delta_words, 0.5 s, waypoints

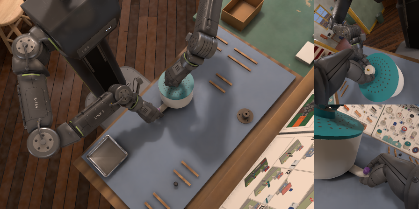R -104 1025 376, 24 94 25, 72 0 -69, 9, tips 14 24 104, 14 54 105, 6 37 53, -9 36 47, -18 35 42. L -29 901 452, 1 100 0, 92 -1 38, 22, tips 14 -19 104, 20 -54 106, 5 -53 105, -8 -34 50, -18 -33 45. Base. Camera 1904, -10 92 37, 99 11 0

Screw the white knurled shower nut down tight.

R near 1 close 9t501514496i502486495m500500500r500500500l500500500 L left 1 up 1 away 1 cw 32 tipleft 1 close 15t498486497i499508498m500509497r500499498l500499499 B500500500
